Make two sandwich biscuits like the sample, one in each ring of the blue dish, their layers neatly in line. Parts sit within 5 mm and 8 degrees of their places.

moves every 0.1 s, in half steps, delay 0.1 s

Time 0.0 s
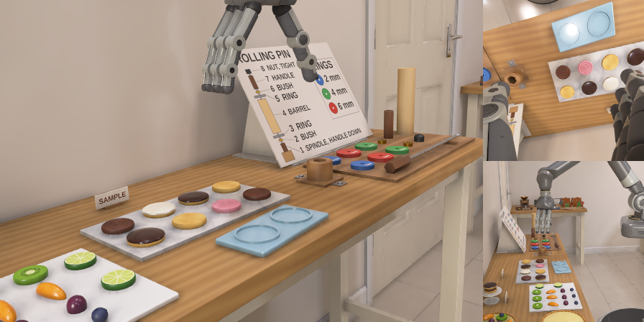C515 R508517456500600500414500449152t500408676i530590678m500590678r470590678e582406405

hold
Ri500503499r500503499
Ri500513494r500513494
Ri500521490r500521490
Ri500528482r500528482
Ri500521485r500521485
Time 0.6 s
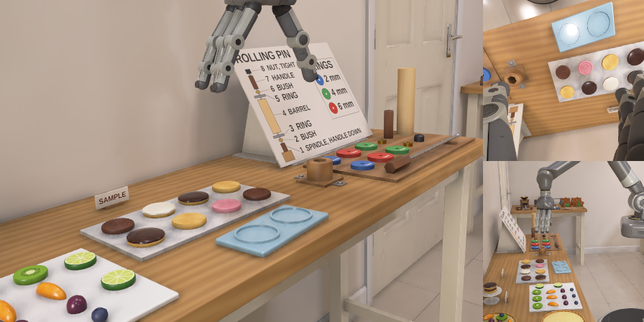C515 R508517456500600500414500449152t500408676i530606671m500590678r470606671e582406405

Ri500512490r500512490
hold
Ri500508494r500508494
Rt500501500i500507494m500499500r500507494
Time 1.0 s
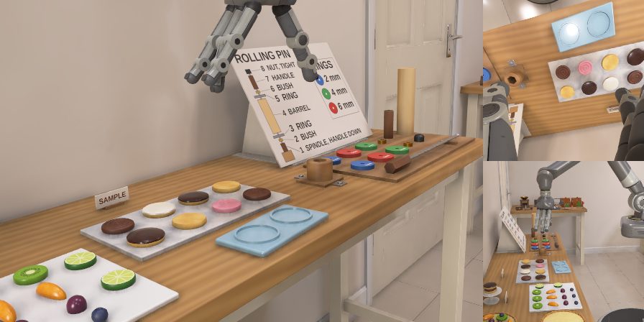C515 R508517456500600500414500449152t500407676i530618663m500590678r470618663e582406405

R497504503t500509500m500491500
R494510508t500512500m500488500
R488520514t500511500m500489500
R483528520500504500500t500509499m500490499
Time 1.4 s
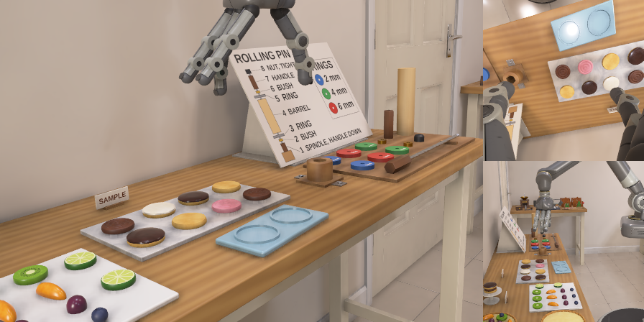C515 R507519457500600500414500449140t500416677i530624657m500580679r470624657e581407406

R479538527500510500500t500508499m500489499
R474546533500518500500t500507500m500489500
R473550535502522501500t500507500m500488500
R474548530502524501500t500507500m500488500
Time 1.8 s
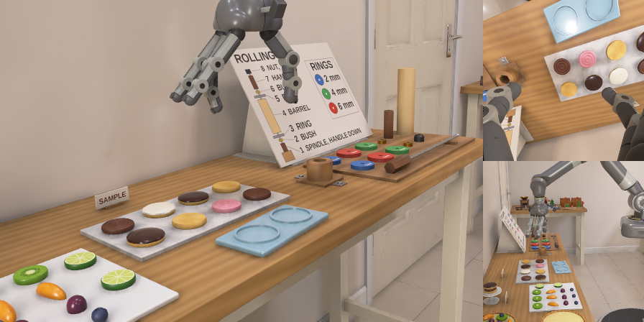C515 R501528463501600500409500458119t500425676i530624657m500568678r470624657e574413412

R477544527502526501500t500507500m500488500
R478542526502526501500t500508500m500488500
R478542526500526500500t500508500m500488500
R481542526500526500500t500509500m500488495
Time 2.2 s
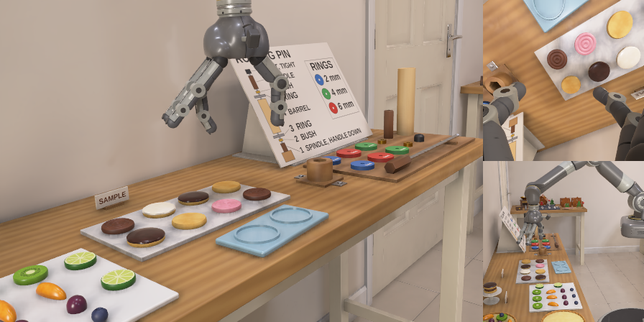C515 R496538469501600500403501477097t500433676i530624657m500553678r470624657e567422417

R481544526502524501500t500509500m500490493
R481546523502524501500t500510500
R481550523502526501500t500510499
R479554524502524501500t500510500
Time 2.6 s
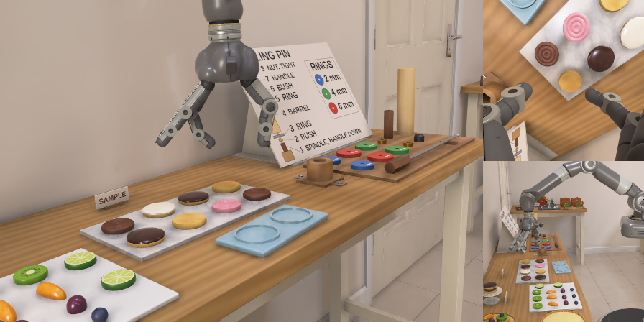C515 R491548475501600500400501498076t500443676i530624657m500541672r470624657e560432421

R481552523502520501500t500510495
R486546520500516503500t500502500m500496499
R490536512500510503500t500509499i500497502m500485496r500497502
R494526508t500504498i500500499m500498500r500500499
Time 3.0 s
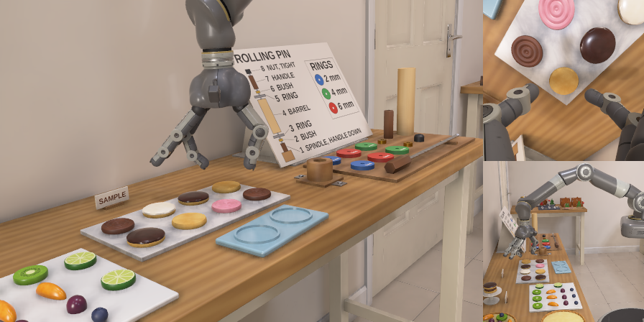C515 R488559480500600500401500512065t500451674i530624657m500540671r470624657e555442424

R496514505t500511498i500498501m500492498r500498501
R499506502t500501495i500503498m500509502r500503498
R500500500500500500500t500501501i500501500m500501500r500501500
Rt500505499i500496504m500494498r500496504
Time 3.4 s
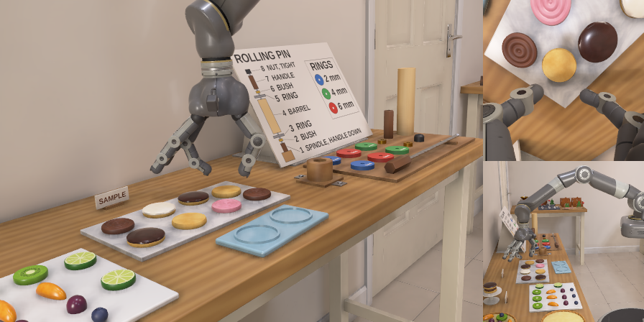C515 R487562481500600500401500513053t500459672i530624657m500536670r470624657e554446425

Rt500498497i500499500m500505500r500500499
R500494500500508500500i500501499m500506501r500501499
R501488498500522500500
R502486494500540500500
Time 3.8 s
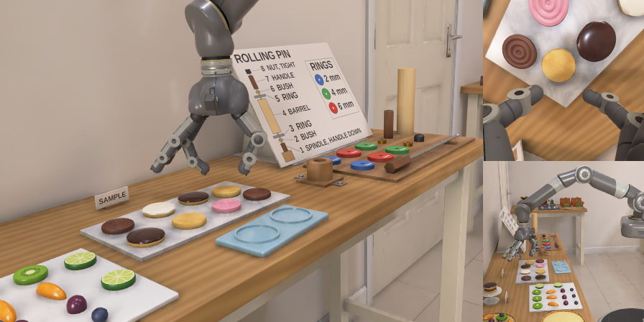C515 R487561480500600500402500518058t500458669i530623658m500539670r470624657e554445425

R502488491500554500500
R501492490500562500500
R501496490500564500500
R502498491500564500500
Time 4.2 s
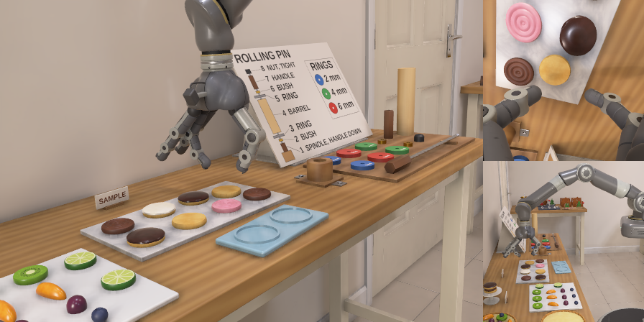C515 R487559478500600500418500558061t500457668i530625657m500541671r470625657e552443422

R502498491500564500500
R502500491500564500500
R501502490500562500500
R501504490500564500500
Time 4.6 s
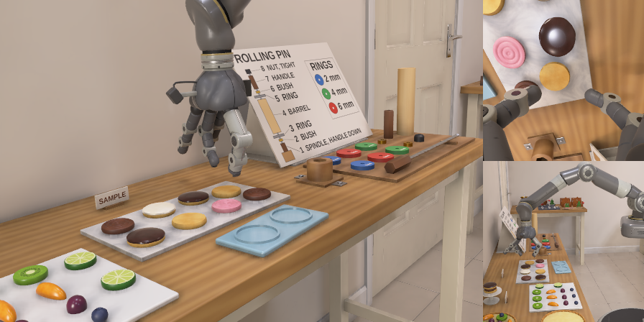C515 R487559477500600500456500590061t500456668i530625657m500541671r470625657e550441417

R501504490500564500500
R502504491500562500500
R504506493500562500500
R502510491500558500500
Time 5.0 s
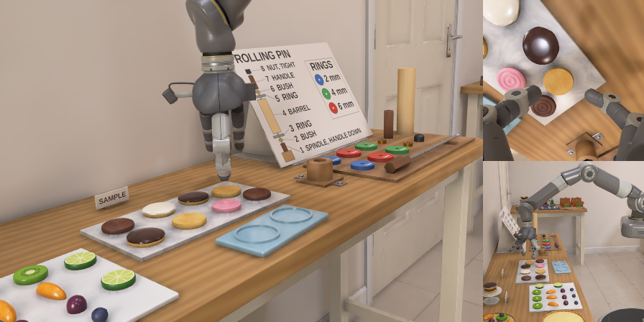C515 R488560474500600500505500600061t500456668i530625657m500541671r470625657e547441413

R501514493500552500500
R500510494500534500500
R501504498500512500500
hold
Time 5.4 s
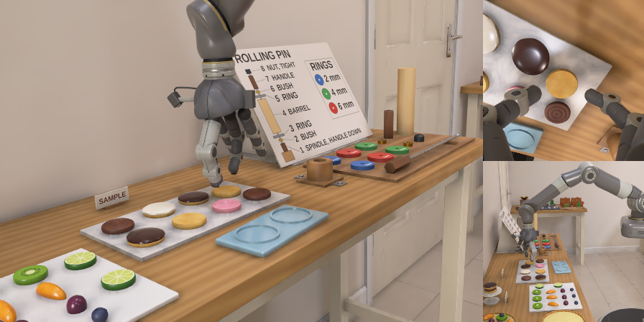C515 R488562473500600500537500593061t500456668i530625657m500541671r470625657e544443410

hold
hold
R500502500
R501506498
R501508498
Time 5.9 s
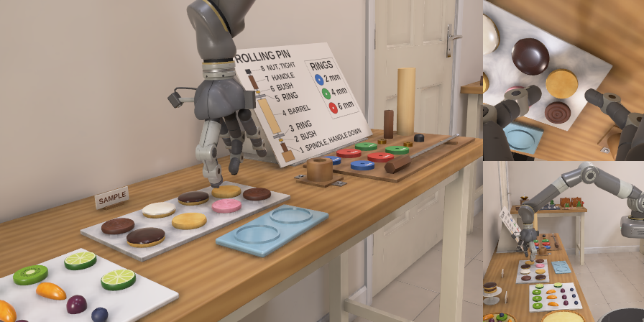C515 R488563473500600500536500593061t500456668i530625657m500541671r470625657e544443410

R501510498
R503510500
R503510500
R501510498
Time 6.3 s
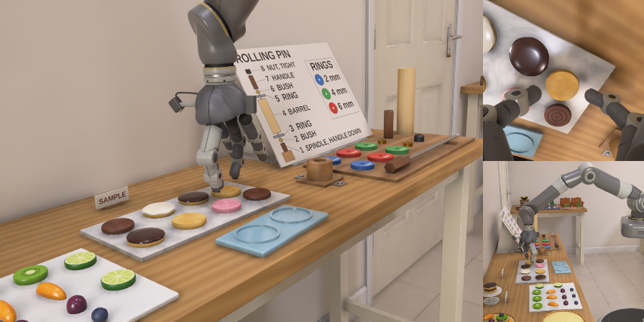C515 R488565473500600500536500593061t500456668i530625657m500541671r470625657e544443410

R501510498
R500510500
R500510500
R501510498
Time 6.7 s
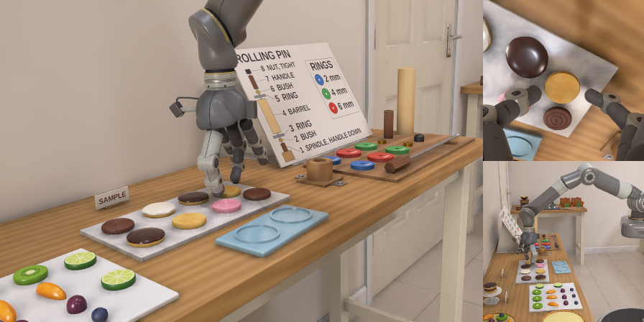C515 R488567473500600500536500593061t500456668i530625657m500541671r470625657e544445410

R501510498
R500510500
R499510502
R500500500
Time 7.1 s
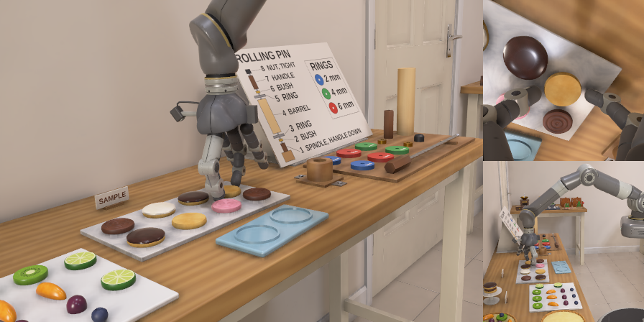C515 R488569473500600500536500593061t500456668i530625657m500541671r470625657e543446411

hold
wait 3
Rt500500501
R502500501t500503497m500495492
R502504501t500506492
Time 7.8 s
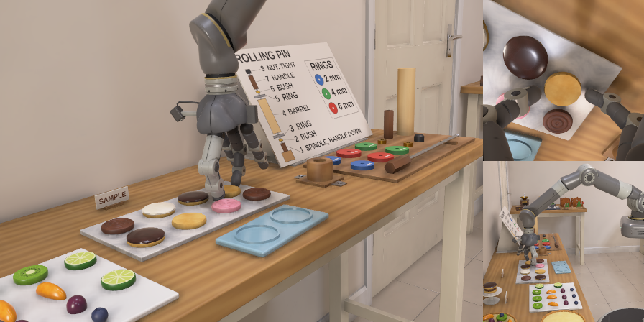C515 R489569473500600500536500593061t500456668i530625657m500541671r470625657e543445411

R500506503t500505492
R499506502t500503494m500496495
R500506500t500501497m500496497
Rm500496498
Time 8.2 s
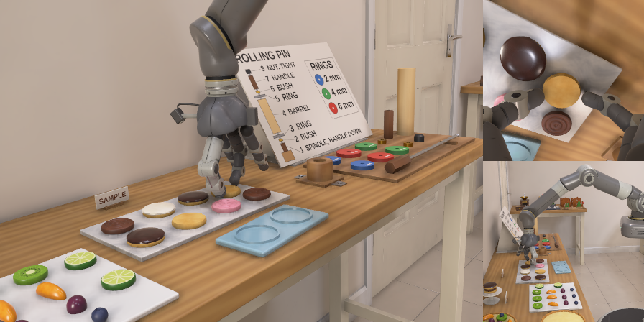C515 R489570473500600500536500593049t500462660i530625657m500534662r470625657e543446411

Rt500501498m500496499
Rt500502499m500495500
Rt500504500m500495500
Rt500500502m500499500
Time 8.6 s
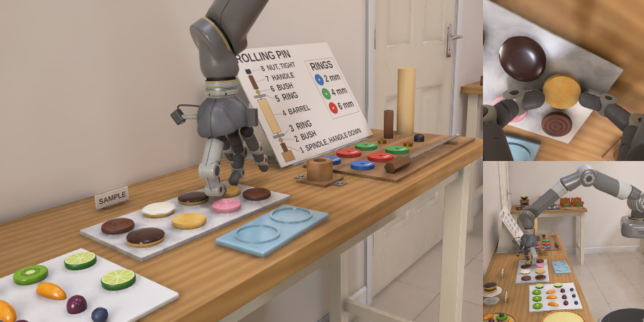C515 R489570473500600500536500593045t500463658i530625657m500531661r470625657e543446411

Rt500502501i500497503m500496498r500497503
Rt500503500i500493506m500494497r500493506
Rt500503499i500493506r500493506
Rt500504498i500492506r500492506
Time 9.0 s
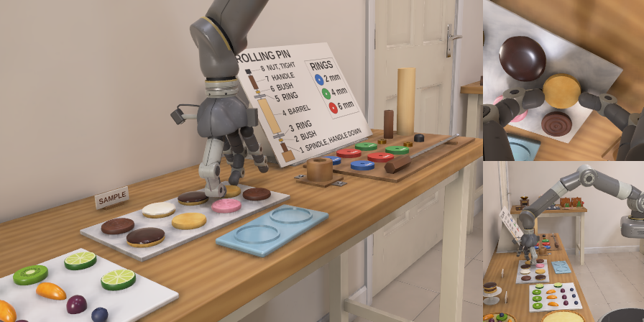C515 R489570473500600500536500593044t500463659i530621660m500530660r470621660e543446411

R500500500i500492506r500492506
Ri500492506r500492506
R500498500i500492505r500492505
R500496500i500493505r500493505
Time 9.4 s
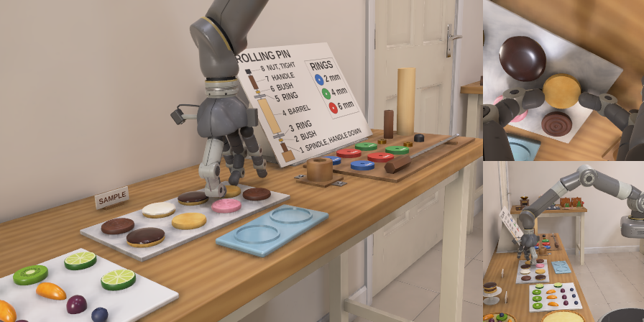C515 R489570473500600500536500593045t500463659i530612667m500531660r470612667e543446411

R500496500
R501492498i500494503r500494503
R501478498i500498501r500498501
R504462495500506500500
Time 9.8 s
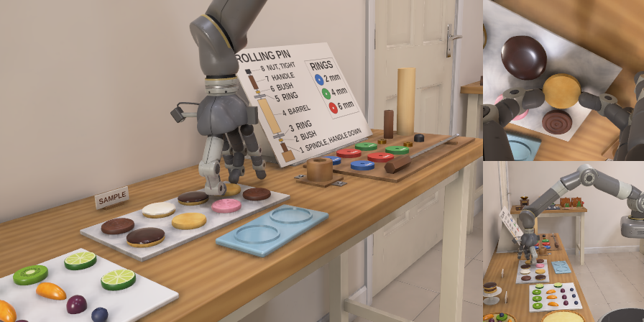C515 R489569473500600500536500593045t500463659i530604672m500531660r470604672e543446411

R511444483500520500500i500497501r500497501
R523436470498536499500
R535444453498552499500
R542464441500562497500
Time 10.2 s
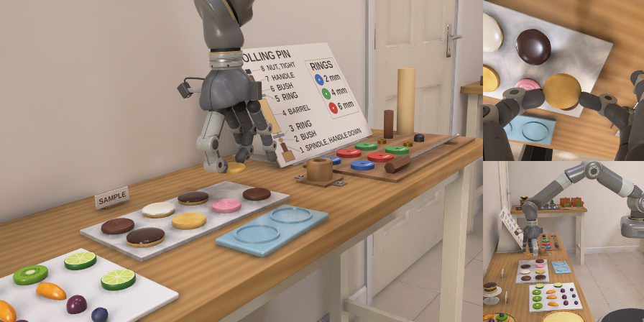C515 R492557468500600500555500584045t500463659i530601673m500531660r470601673e546436405

R546482437500564497500
R546494437500564500500
R547502435500566500500
R549506434498562499500
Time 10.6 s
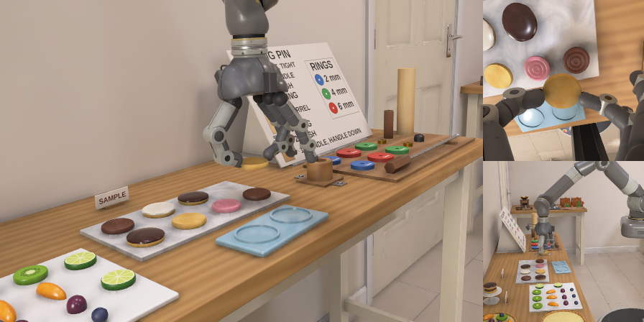C515 R503553454499600500589501546045t500463659i530600673m500531660r470600673e549425392

R547512435500556497500
R544516443500544497500
R531516458498524499500
R519512474500508500500
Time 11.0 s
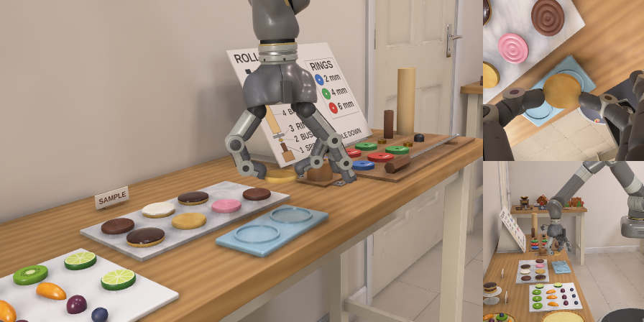C515 R513556440500600500600500509045t500463659i530600673m500531660r470600673e551419380

R509506489
R503502497498500499500
Rt500504498i500499500m500495499r500499500
hold
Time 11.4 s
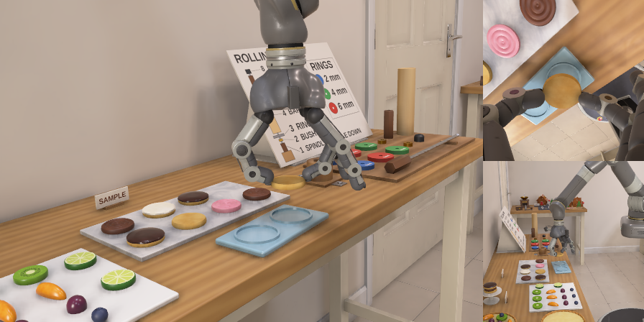C515 R515557438500600500600500507045t500463659i530600673m500531660r470600673e552418379

R500504500
R503518497
R504532495
R504542495
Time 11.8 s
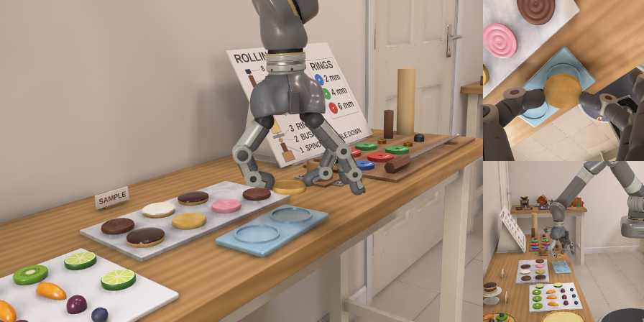C515 R515560438500600499600500507045t500463659i530599673m500531661r470599673e551419379

R504542495
R501534496
R501522498
R500512500
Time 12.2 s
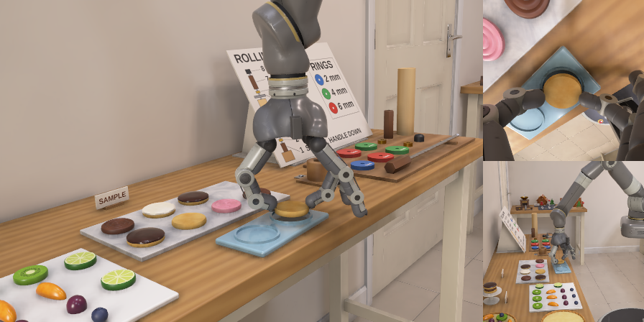C515 R515569437500600499600500508045t500463659i530599673m500531661r470599673e547424381

R500506500
hold
hold
R500494500t500502499m500496499
R500486500t500501500m500499500
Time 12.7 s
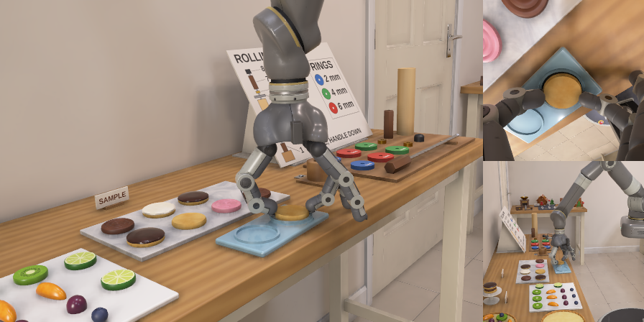C515 R515570437500600499600500508045t500463659i530599673m500531661r470599673e546425382

R500468500t500499501m500501500
R499454504t500498503m500503500
R491448523500504500500t500493511i500511494m500513511r500511494
R480452548500508500500t500484516i500518490m500515515r500518490
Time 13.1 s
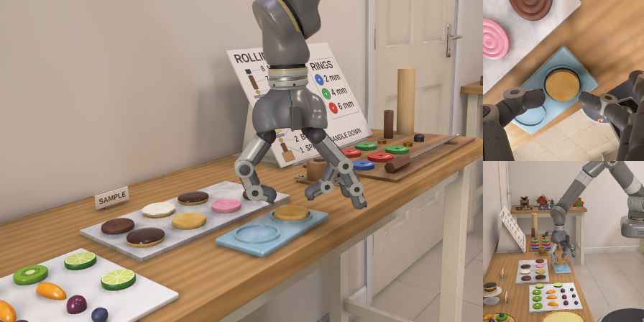C515 R515563437500600499600500507045t500463659i530599673m500532661r470599673e549421380

R466470574500514500500t500487513i500516490r500516490
R460490590500520500500t500492508i500513490m500509508r500513490
R459504591500522500500t500497503i500509493r500509493
R464512582500518500500i500508494r500508494
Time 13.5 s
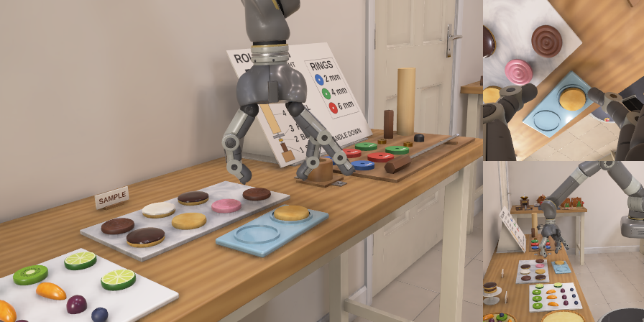C515 R508556452500600500600500497076t500448675i530616664m500547676r470616664e547425385

R475514560500512500500t500502499
R485514540502506501500t500501499i500501499r500501499
R492508519
Rt500499500
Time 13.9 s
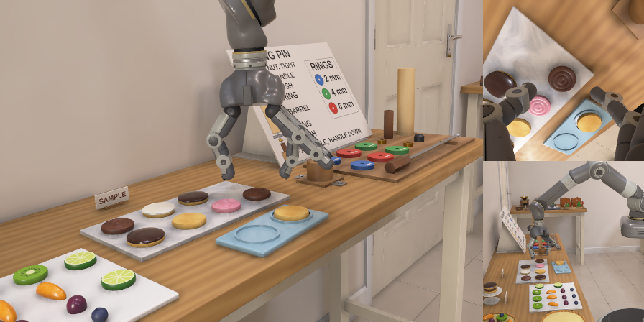C515 R502559466501600499599499487079t500448676i530624657m500551678r470624657e541436394

Ri500502498r500502498
Ri500503497
R501502498t500504499i500503497m500496500
R503512497t500505498m500495499
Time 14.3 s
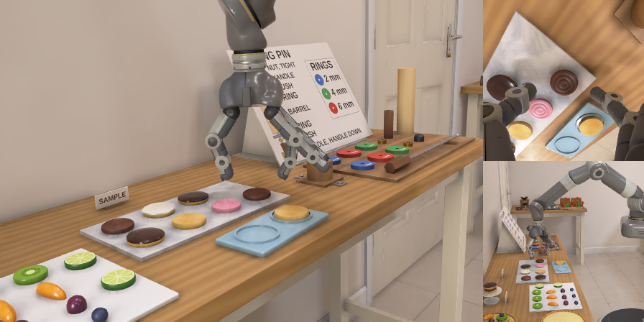C515 R502559466500600500599500487080t500447676i530622659m500551678r470622659e541436394

R503524497m500495498
R503532497t500506494i500503497m500495495
R502534494t500506493m500495493
R501526496t500505493m500495493
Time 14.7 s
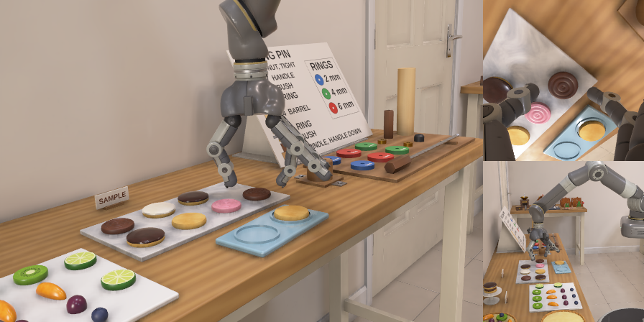C515 R502564466500600500599500487069t500453674i530622660m500545676r470622659e540438395

R501516498t500504492m500496492
R502512501t500503494m500496493
R502510501m500496492
R500510500t500502497m500496494
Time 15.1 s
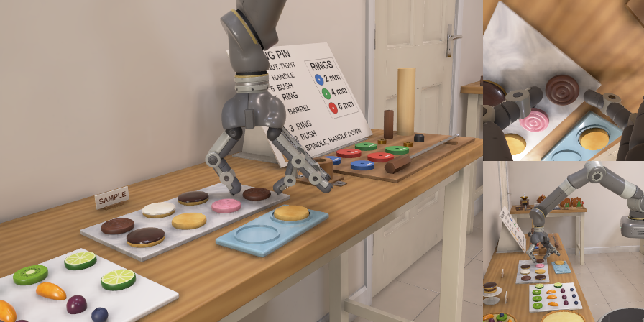C515 R502569465500600500599500487056t500459665i530621660m500538667r470622659e539440395

R500510500t500501497m500496496
R500508500t500502497m500495498
R500506500t500502497
R500504500t500503498m500494499
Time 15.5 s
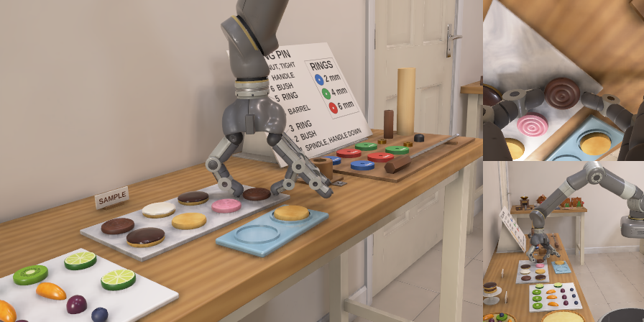C515 R502571465500600500599500487048t500462660i530621660m500533661r470622659e539442396

Rt500503499m500495500
Rt500504500m500499500
Rt500500501i500503497m500498499r500502498
Rt500501501i500499500m500496498r500499501
Ri500497502r500496503
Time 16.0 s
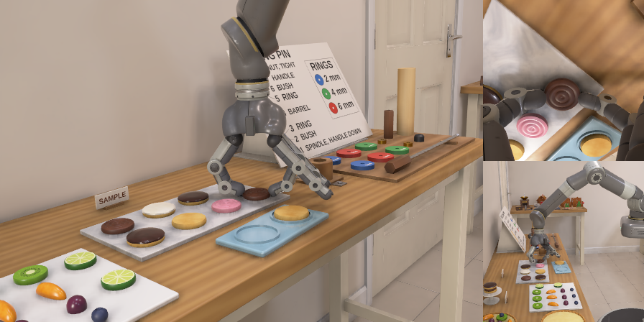C515 R502571465500600500599500487042t500465658i530621660m500530660r470622659e539442396

Rt500501500i500496503r500495504
Rt500501499i500498501r500495504
Rr500493505
Ri500502498
